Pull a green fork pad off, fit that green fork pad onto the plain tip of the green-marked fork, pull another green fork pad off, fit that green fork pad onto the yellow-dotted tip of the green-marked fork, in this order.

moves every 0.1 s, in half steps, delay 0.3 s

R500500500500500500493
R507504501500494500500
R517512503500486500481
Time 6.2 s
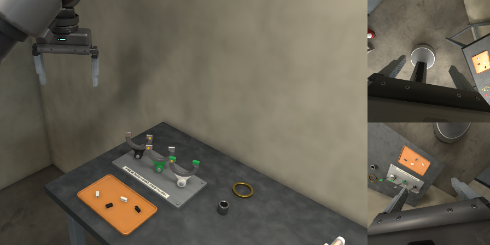C531 R441589423500600500400500490110e462513363 L334587424500600500599500510110e289503372

R533524507500476500500
R548534511500468500484
R564542516500464500500
R573550517500462500488
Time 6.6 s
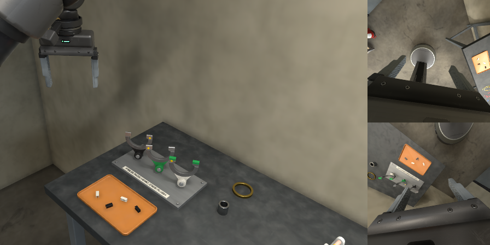C531 R443591424500600500401500483091e463513363 L334587424500600500599500510110e289503372

R579556517500462500500
R576556517501462499488
R576558517501462499500
R576560517501462499489
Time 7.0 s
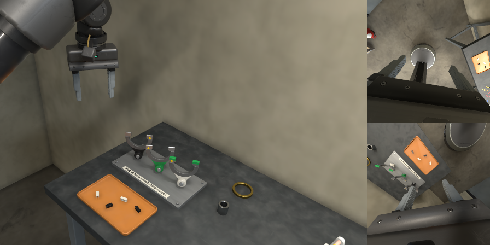C531 R456600427499600499409499458068e467518365 L334587424500600500599500510110e289503372

R576560517501462499500
R575560516501462499488
R573562517501462499500
R573564517501462499500
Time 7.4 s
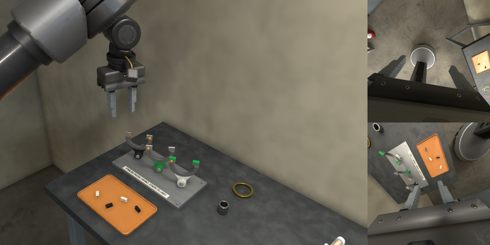C531 R473612431500600500424499435045e472525369 L334587424500600500599500510110e289503372

R571566517501462499500
R568566517501464499500
R564566516501464499500
R558564513500462500497
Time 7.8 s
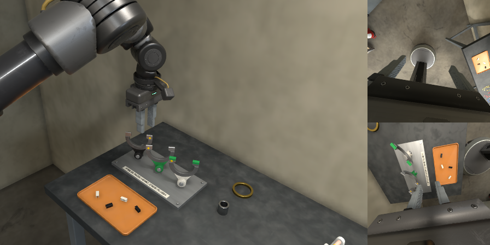C531 R488625434500600500445500417033e474532374 L334587424500600500599500510110e289503372

R547554513501464499500
R535544510501470499500
R525532506501478499500
R517522503500484500500
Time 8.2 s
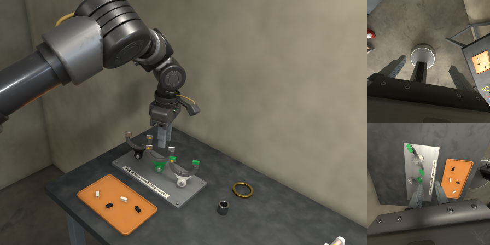C531 R501639437499600499469499405030e476541382 L334587424500600500599500510110e289503372

R508514503
R503506503501496499500
R501502501
hold
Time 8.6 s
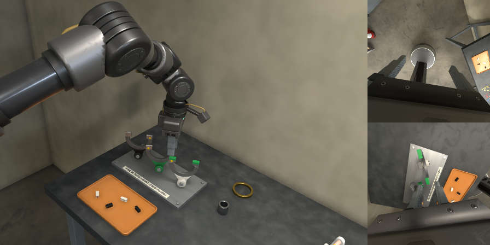C531 R506645438500600499484499401030e476547386 L334587424500600500599500510110e289503372

hold
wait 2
R500510500500500500497
R501522501500500500492
R501532501
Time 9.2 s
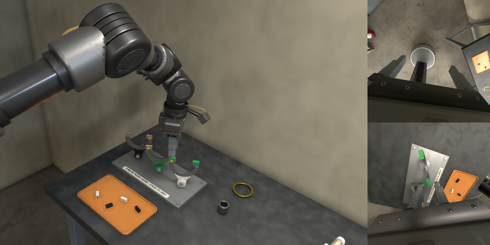C531 R506646438500600500484500401030e476548386 L334587424500600500599500510110e289503372

R501532501500500500486
R500526500
R500516500
hold
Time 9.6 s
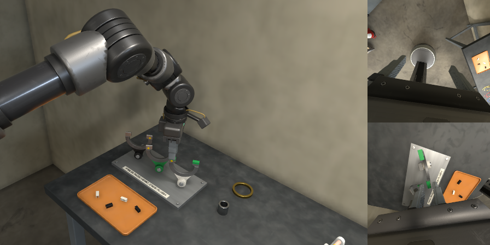C531 R506651439500600500484500401016e476550387 L334587424500600500599500510110e289503372

hold
R499498499501500501485
R499500499
hold
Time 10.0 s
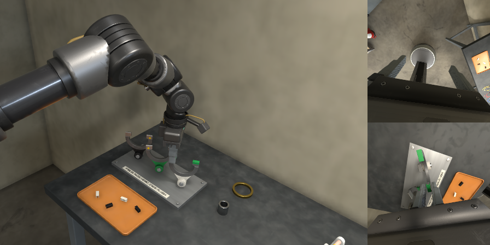C531 R507654439500600500484500401016e477553388 L334587424500600500599500510110e289503372

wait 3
R500496500
R500490500
R499478501
R499464504499496499500
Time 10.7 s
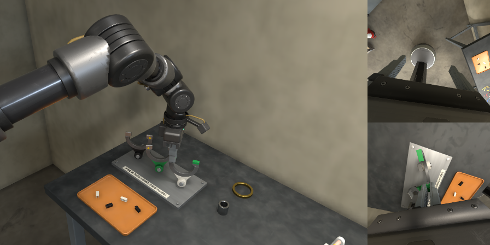C531 R507654439500600500484500401008e477553388 L334587424500600500599500510110e289503372

R497458517501492499500
R497462528500490500500
R497472540500488500500
R497484545500488500500
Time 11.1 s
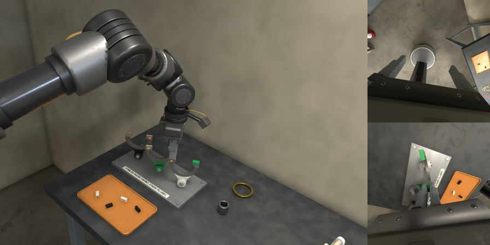C531 R507649439500600500486500401008e476551388 L334587424500600500599500510110e289503372

R496492544500490500500
R496496535500492500500
R499500524
R500504514501496499500
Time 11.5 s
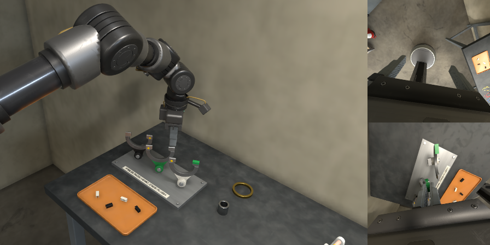C531 R506644447500600500494500400008e471550393 L334587424500600500599500510110e289503372

R500502508
R500502503
hold
R499500499
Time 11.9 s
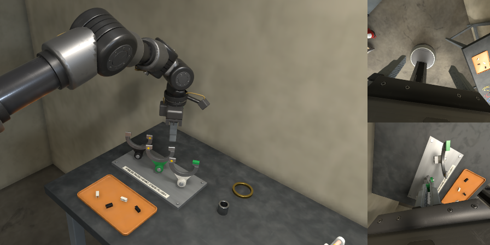C531 R505644452500600500498500400008e468553398 L334587424500600500599500510110e289503372

hold
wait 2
R500508500
R500518500
R500526500
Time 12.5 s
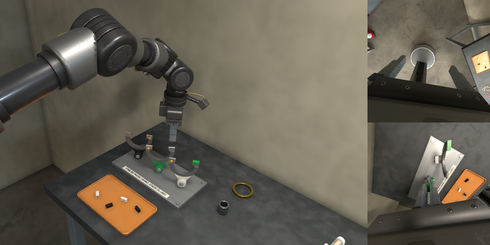C531 R505644452500600500498500400008e468553398 L334587424500600500599500510110e289503372

R500528500
R500524500
R500518500
R499514499
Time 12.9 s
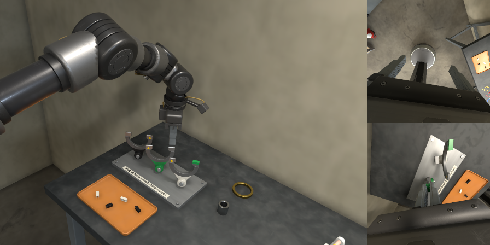C531 R505648452500600500498500400008e468555399 L334587424500600500599500510110e289503372

R499512499
R500510500
R501512499
R501512499
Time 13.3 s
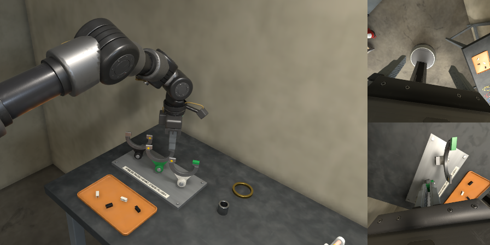C531 R505652452500600500498500400008e469558399 L334587424500600500599500510110e289503372

R501514499
R501516499
R501516499
R501508499
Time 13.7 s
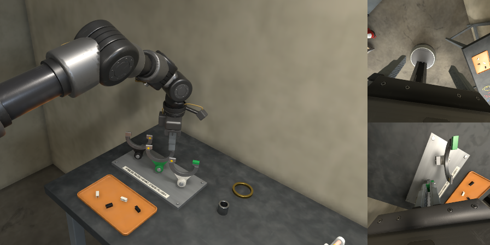C531 R505653452500600501498501400008e469559399 L334587424500600500599500510110e289503372

R501504499 L501500501
R501502499
hold
hold
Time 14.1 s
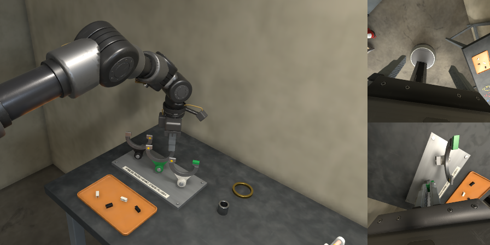C531 R505654452500600501498501400008e469559400 L334587424500600500599500510110e289503372

R501502499499500501510
R501502499499500501509
hold
hold
R500496500
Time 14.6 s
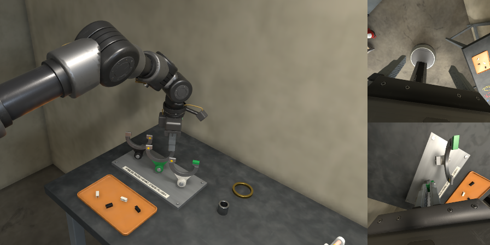C531 R505654452500600500498500400008e469559400 L334587424500600500599500510110e289503371

R500484500
R504470496501502499507
R521462479500506500500
R544460459500510500513
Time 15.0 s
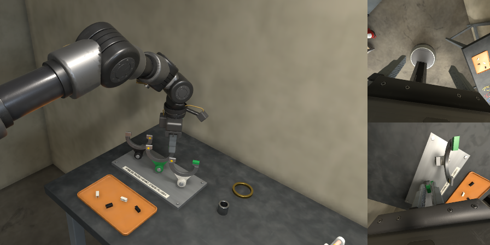C531 R506654452500600500498500400017e469559400 L334587424500600500599500510110e289503371

R562472444500514500500
R568484438500514500500
R561498445500512500500
R544502462500508500500
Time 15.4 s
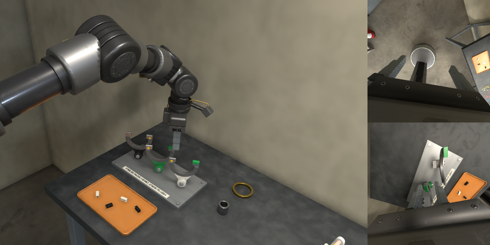C531 R510647448500600500494500400030e471555396 L334587424500600500599500510110e289503372

R527504476499506499500
R513504487
hold
R501502499
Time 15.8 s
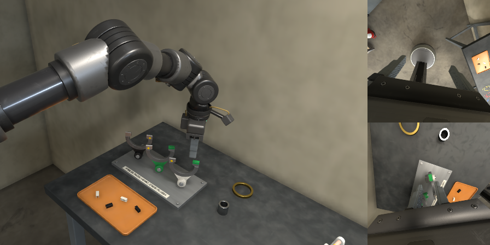C531 R522646437500600501486501401030e477556389 L334587424500600500599500510110e289503372

hold
hold
R499510499500500500497
R499520499500500500491
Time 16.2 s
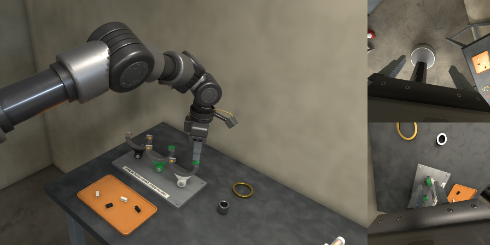C531 R524646436500600500484500401030e477556389 L334587424500600500599500510110e289503372

R500528500
R500530500500500500494
R500524500
R500516500
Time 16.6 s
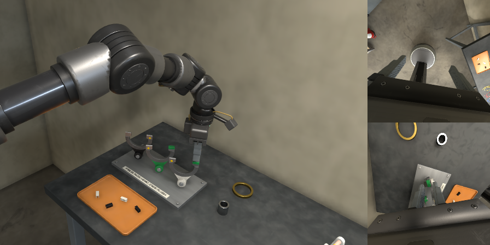C531 R524648436500600500484500401021e478558389 L334587424500600500599500510110e289503371

hold
hold
hold
R499500499500500500485
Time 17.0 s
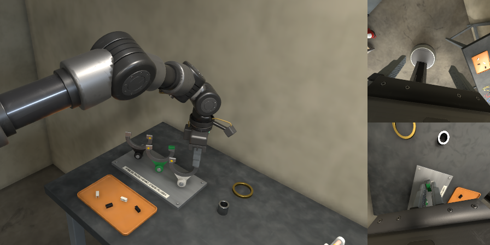C531 R524653436500600500484500401015e478561390 L334587424500600500599500510110e289503372

hold
hold
hold
hold
